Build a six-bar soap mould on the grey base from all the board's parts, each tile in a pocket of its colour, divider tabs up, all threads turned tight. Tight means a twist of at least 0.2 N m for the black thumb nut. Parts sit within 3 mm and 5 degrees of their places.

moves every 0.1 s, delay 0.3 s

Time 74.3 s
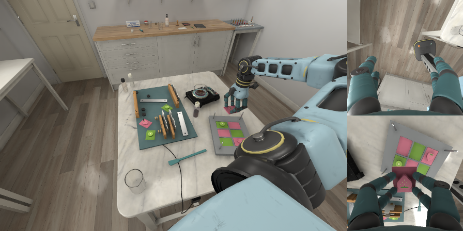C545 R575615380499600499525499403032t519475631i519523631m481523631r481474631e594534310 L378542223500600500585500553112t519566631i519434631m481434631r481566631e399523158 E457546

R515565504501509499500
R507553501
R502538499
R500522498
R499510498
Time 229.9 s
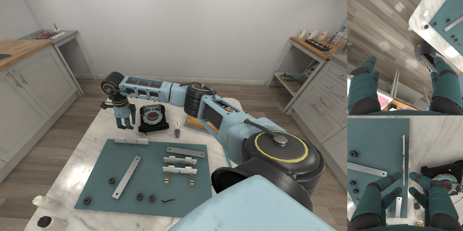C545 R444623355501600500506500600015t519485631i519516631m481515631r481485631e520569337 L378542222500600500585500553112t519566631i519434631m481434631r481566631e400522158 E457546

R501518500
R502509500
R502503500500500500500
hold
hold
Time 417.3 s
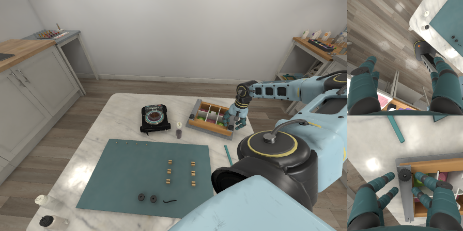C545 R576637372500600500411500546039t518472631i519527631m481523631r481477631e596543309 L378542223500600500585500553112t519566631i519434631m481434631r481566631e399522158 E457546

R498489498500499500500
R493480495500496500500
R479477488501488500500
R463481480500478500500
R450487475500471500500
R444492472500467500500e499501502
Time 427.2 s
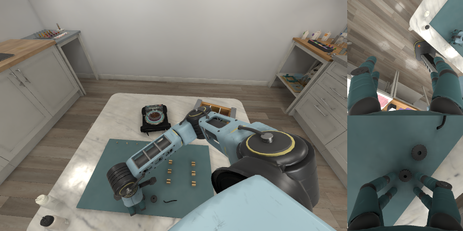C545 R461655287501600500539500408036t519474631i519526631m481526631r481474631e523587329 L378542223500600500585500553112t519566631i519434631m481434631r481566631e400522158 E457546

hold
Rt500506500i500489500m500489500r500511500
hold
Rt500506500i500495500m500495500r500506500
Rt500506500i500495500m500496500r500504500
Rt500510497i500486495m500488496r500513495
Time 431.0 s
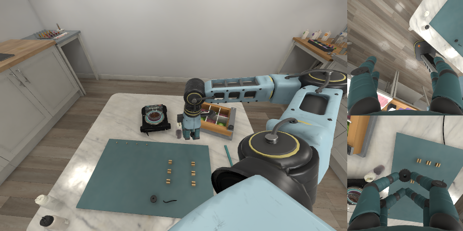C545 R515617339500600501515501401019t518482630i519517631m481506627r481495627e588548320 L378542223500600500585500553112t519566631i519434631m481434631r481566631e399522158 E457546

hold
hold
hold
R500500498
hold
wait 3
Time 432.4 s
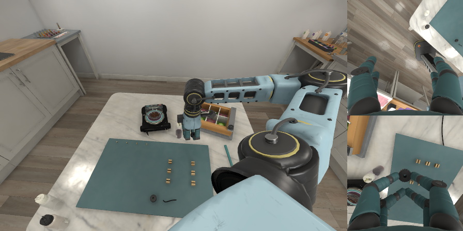C545 R515617338501600500515500401019t518482630i519517631m481506627r481495627e588548320 L378542222500600500585500553112t519566631i519434631m481434631r481566631e399522158 E457546

B459497510
B454497511
B449497513
Ri500469483m500484491r500516491 B444497514
B440496515
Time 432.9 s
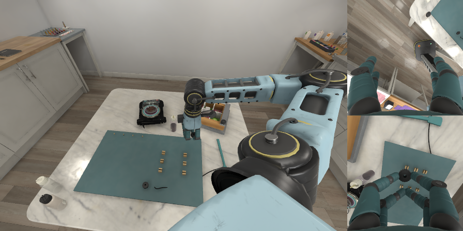C545 R515617338501600500515500401019t518482630i519517631m481506627r481495627e587548321 L378542222500600500585500553112t519566631i519434631m481434631r481566631e397523160 E457546

B437495516
B434495517
B431495518
B429495518
B429495518
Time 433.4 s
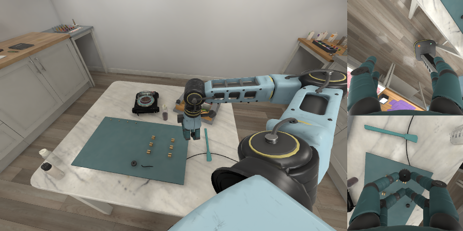C545 R515616338501600500515500401019t518482630i519517631m481506627r481495627e586548322 L378542222500600500585500553112t519566631i519434631m481434631r481566631e396523161 E457546

B429495518
B429495518
B431496517
B433496517
B436495516
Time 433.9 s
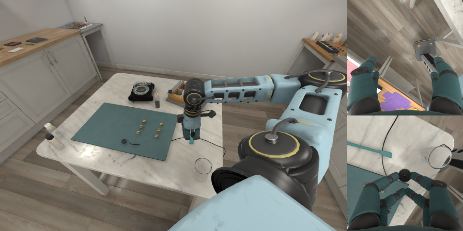C545 R515617338501600500515500401019t518482630i519517631m481506627r481495627e586548323 L378542223500600500585500553112t519566631i519434631m481434631r481566631e396522162 E457546

B439495515
B443496514
B448497513
B454497512
B459498511
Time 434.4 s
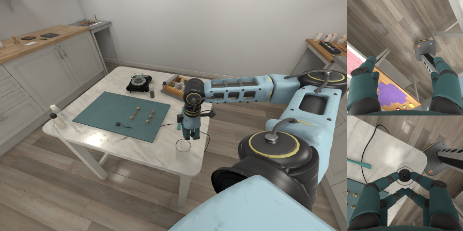C545 R514617339501600500515500401019t518482630i519517631m481506627r481495627e585549323 L378542223500600500585500553112t519566631i519434631m481434631r481566631e396522162 E457546

B465498509
B471498507
B478498506
B485499504
B492500502
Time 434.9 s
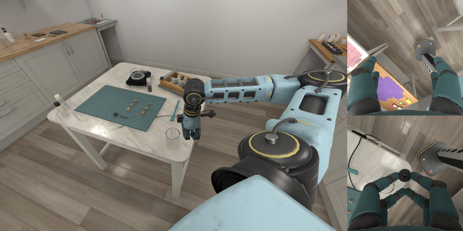C545 R514616339501600501515500401019t518482630i519517631m481506627r481495627e586549322 L378542223500600500585500553112t519566631i519434631m481434631r481566631e397522160 E457546

hold
hold
hold
hold
hold
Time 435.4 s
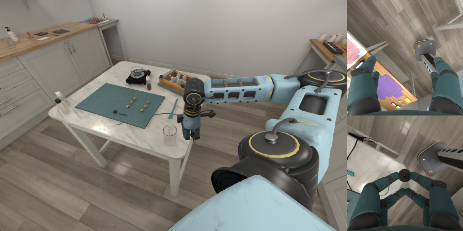C545 R514617339501600500515500401019t518482630i519517631m481506627r481495627e587549321 L378542223500600500585500553112t519566631i519434631m481434631r481566631e399522159 E457546

Rt500517494i499469482
hold
hold
hold
Ri499471484 B500498501
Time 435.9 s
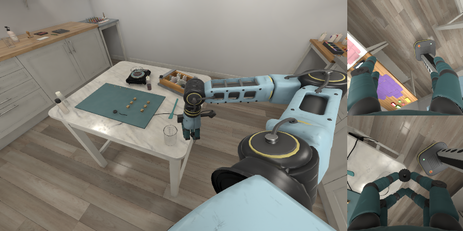C545 R515617338501600500515500401019t518481630i519517630m481506627r481495627e587548321 L378542223500600500585500553112t519566631i519434631m481434631r481566631e399522158 E457546

B500493504
B500485510
Rt500518493i499472485m500485491r500515491 B500477515
B500469519
B501462523
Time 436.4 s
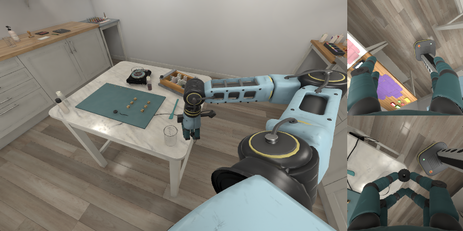C545 R515616339501600501515500401019t518481631i519516630m481506627r481495627e588549320 L378542223500600500585500553112t519566631i519434631m481434631r481566631e399522159 E457546

B501456528
B501451532
B501446534
B502442537
B502439539
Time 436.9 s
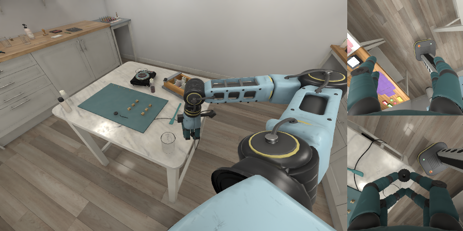C545 R515617339501600500515500401019t518481631i519516630m481506627r481495627e587548318 L378542223500600500585500553112t519566631i519434631m481434631r481566631e396522158 E457546

B502436540
B502434541
B502434542
B502435542
B502437540
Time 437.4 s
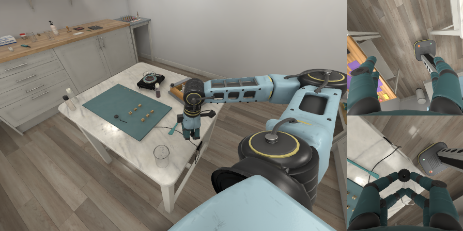C545 R515617339501600500515500401019t518481631i519516630m481506627r481495627e586549317 L378542223500600500585500553112t519566631i519434631m481434631r481566631e395522158 E457546

B502440538
B501443536
B501447534
B501452531
B501458527
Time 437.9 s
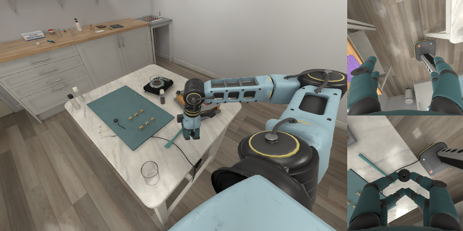C545 R514617338501600500515500401019t518481631i519516630m481506627r481495627e586549317 L378542223500600500585500553112t519566631i519434631m481434631r481566631e395522158 E457546

Ri499473486 B500464523
B500471518
B500479513
B500487508
B500494504
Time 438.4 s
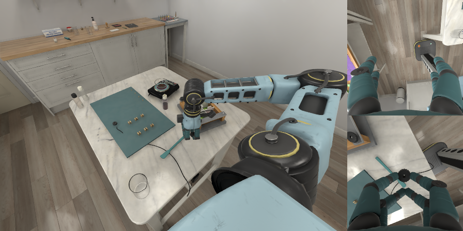C545 R514617338501600500515500401019t518481631i519516630m481506627r481495627e586549318 L378542222500600500585500553112t519566631i519434631m481434631r481566631e397522157 E457546

hold
hold
hold
hold
hold
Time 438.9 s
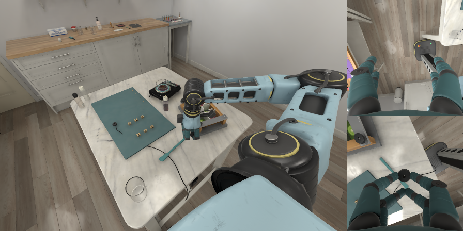C545 R514617338501600500515500401019t518481631i519516630m481506627r481495627e587549321 L378542222500600500585500553112t519566631i519434631m481434631r481566631e399522158 E457546

hold
hold
hold
R503492501500497500500
R507485504500492501500
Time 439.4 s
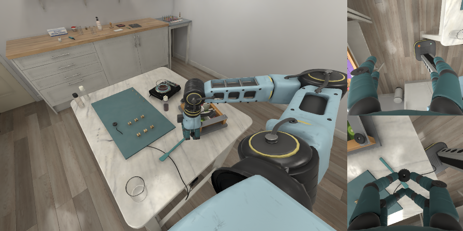C545 R515617338501600500515500401019t518481631i519516630m481506627r481495627e587548320 L378542223500600500585500553112t519566631i519434631m481434631r481566631e399522158 E457546

R517484512500479501500
R527487520500466501500
R534492526500456500500i499473486
R537495529500452500500i499473486
R539498530500450500500i499473486
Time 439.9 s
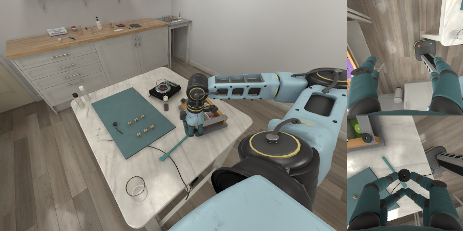C545 R518613341500600500528500404019t518481631i519516630m481506627r481495627e589547319 L378542223500600500585500553112t519566631i519434631m481434631r481566631e399522158 E457546

R539499531500449500500i499473486
R540499531501448500500t500518492i499473486e508496487
R540499531501448500500i499473486
R539499530501448500500i499473486
R539499530501448500500t501520492i499471485m500483490r500516490
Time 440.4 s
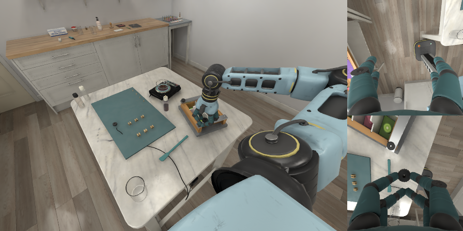C545 R533611353499600499583500444019t518481631i519516630m481506627r481495627e594542311 L378542223500600500585500553112t519566631i519434631m481434631r481566631e399522158 E457546

R539499530501448499500t501521492i499469483m500481489r500518489
R539499530501448499500t500522491i499468482m500481488r500519488
R539500530501448500500t500521491i499468482
R539502531501448500500i499469482
R539505531501448500500i499469482
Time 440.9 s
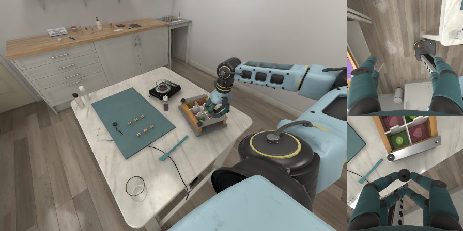C545 R549611366500600499599500515019t519481630i519516630m481505627r481495627e596541308 L378542223500600500585500553112t519566631i519434631m481434631r481566631e399522158 E457546

R539509530501449500500i499469482
R539516530501449499500i499469482
R537525529501450499500i499469482
R531537524501458499500i499469482
R523545517501469500500i499469482
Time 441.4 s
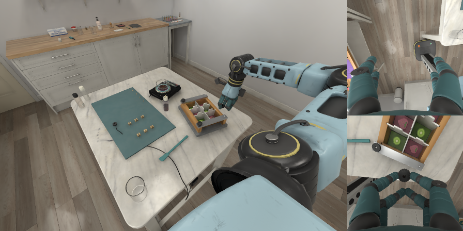C545 R565613380499600499563501577019t519481630i519516630m481505627r481495627e595542310 L378542223500600500585500553112t519566631i519434631m481434631r481566631e399522158 E457546

R514543509501481499500i499469482
R507533504
R502520500
hold
R500503498
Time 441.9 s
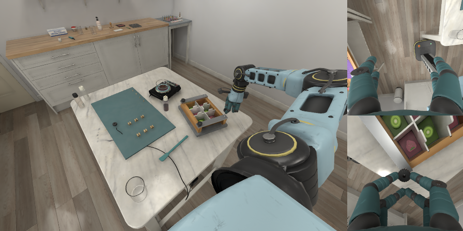C545 R575629388500600499520501598019t519481630i519516630m481505627r481495627e590547317 L378542223500600500585500553112t519566631i519434631m481434631r481566631e399522158 E457546

hold
hold
hold
hold
hold
hold
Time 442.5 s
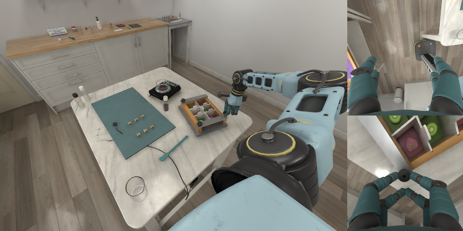C545 R576633388500600500518500598019t519481630i519516630m481505627r481495627e589548318 L378542223500600500585500553112t519566631i519434631m481434631r481566631e399522158 E457546

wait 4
R499498499
hold
hold
hold
R502500499
R503501500
R503503500
R502504500
R501505499
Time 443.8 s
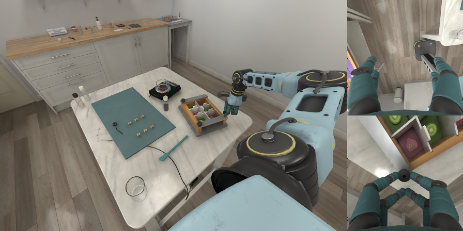C545 R576632388500600500518500598019t519481630i519516630m481505627r481495627e589548318 L378542223500600500585500553112t519566631i519434631m481434631r481566631e399522158 E457546

R500505499
R500506499
R500506499
hold
R500502499
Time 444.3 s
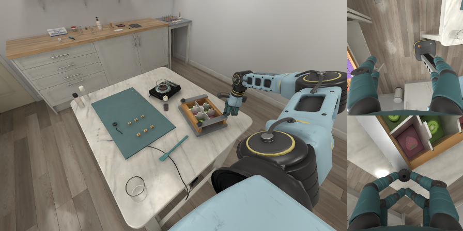C545 R576635388500600500518500598019t519481630i519516630m481505627r481495627e589549319 L378542223500600500585500553112t519566631i519434631m481434631r481566631e399522158 E457546

hold
hold
hold
R500501499
R500503498500502501500
R500503496500514501500
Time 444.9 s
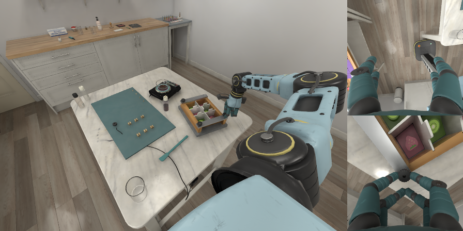C545 R576636389500600500518500598019t519481630i519516630m481505627r481495627e588550320 L378542223500600500585500553112t519566631i519434631m481434631r481566631e399522158 E457546

R499501494500529500500
R497499492500547500500
R494499490500561500500
R492499490500570500500e505498495
R490499491500574500500e504499496
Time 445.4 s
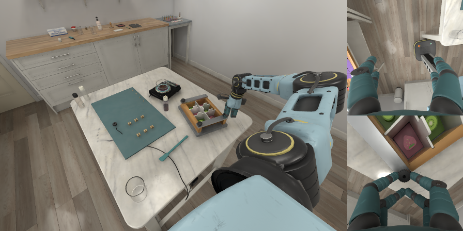C545 R576637388500600500531500595019t519481630i519516630m481505627r481495627e588550319 L378542223500600500585500553112t519566631i519434631m481434631r481566631e399522158 E457546

R489499493500575500500e503500497
R488499495500575500500
R487499498500575500500
R487499500500576500500
R488499503500576500500
